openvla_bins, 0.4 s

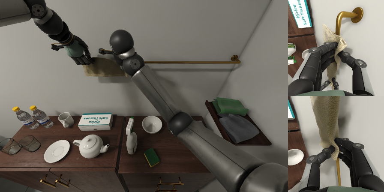R -108 -181 612, -15 -4 99, 1 -100 -4, 3, tips 0 -12 144, 23 5 145, 0 10 147, -23 4 146. L -289 -189 613, 10 23 97, 1 -97 23, 3, tips 0 12 144, 23 -4 145, 0 -9 147, -23 -4 145. Base. Head -8 42. Camera 813, 0 -74 -67

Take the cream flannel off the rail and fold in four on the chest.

127 128 125 128 128 128 1 128 128 128 128 128 128 128 128 128 128 126 127 127 126 125 128 128 128 1 128 128 128 128 129 128 128 129 128 128 129 128 128 128 128 128 128
